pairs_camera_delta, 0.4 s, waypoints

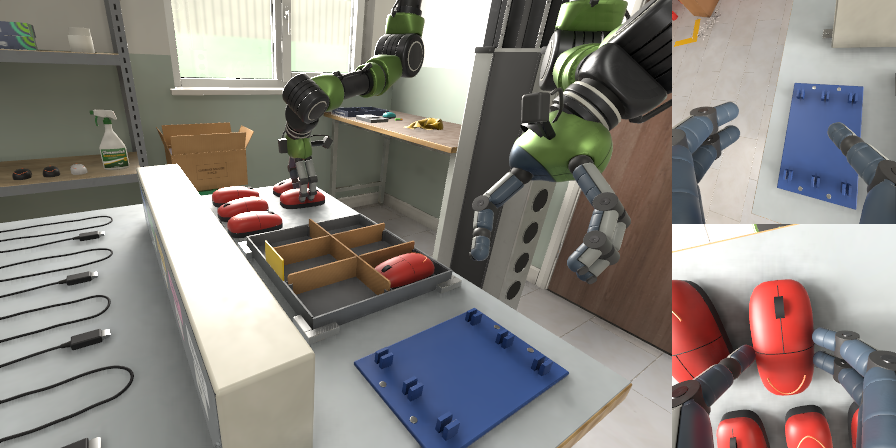R -86 -82 893, 3 90 42, 43 37 -82, 51, tips 0 -34 145, 12 33 147, -12 33 146. L 185 28 346, -37 91 -20, -59 -7 81, 79, tips 0 49 146, 12 -48 146, -12 -48 147. Camera 333, 4 -91 -41

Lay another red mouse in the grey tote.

R: position x=+0 y=+2 z=+1 rotation rx=-0.1 ry=+0.0 rz=+0.1 grip=-21 thumb thumb_x=+0 thumb_y=+33 thumb_z=-12 index index_x=+0 index_y=-27 index_z=-7 middle middle_x=+0 middle_y=-26 middle_z=-7 | L: position x=+0 y=+0 z=+0 grip=+1 thumb thumb_x=+0 thumb_y=+0 thumb_z=+0 index index_x=+0 index_y=-1 index_z=+0 middle middle_x=+0 middle_y=+0 middle_z=+0
